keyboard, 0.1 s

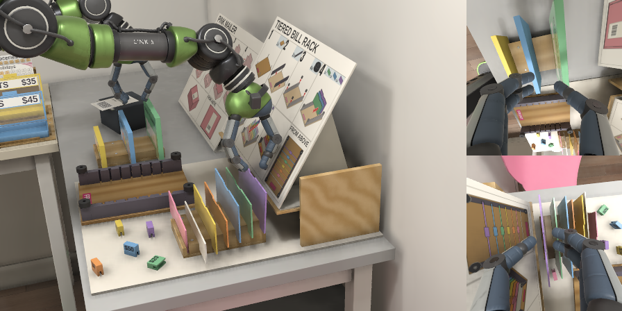R 11 537 1164, 3 92 -38, -97 -8 -25, 25, tips 0 -21 145, 12 20 147, -12 21 147. L -270 525 1559, 0 100 0, 100 0 0, 31, tips 0 24 145, 12 -23 146, -12 -24 147. Base. Camera 691, -2 41 91, 100 5 0

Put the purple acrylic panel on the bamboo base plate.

R> f4 s1 j1 x8 thumb 0 3 0 index 0 -2 0 middle 0 -2 0
